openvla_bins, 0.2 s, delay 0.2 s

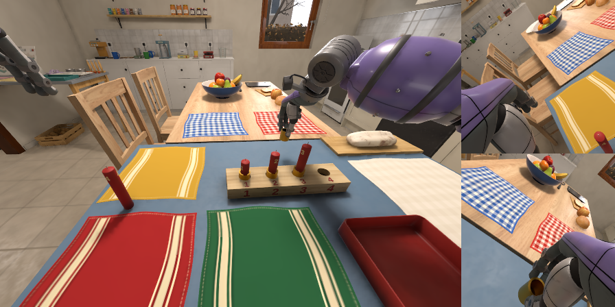R 174 -75 500, 0 82 58, -6 -58 82, 22, tips 15 28 124, 24 64 125, 6 66 125, -10 43 56. L -318 -81 228, 0 82 57, 5 57 -82, 96, tips 15 12 123, 21 -106 124, 4 -106 125, -13 -107 122. Base. Camera 331, 0 -82 -57

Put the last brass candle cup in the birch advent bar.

150 141 114 128 128 128 20 128 128 128 128 128 128 128 128 128 128 128 128 128 128 128 128 128 128 255 128 128 128 128 128 128 128 128 128 128 128 128 128 128 128
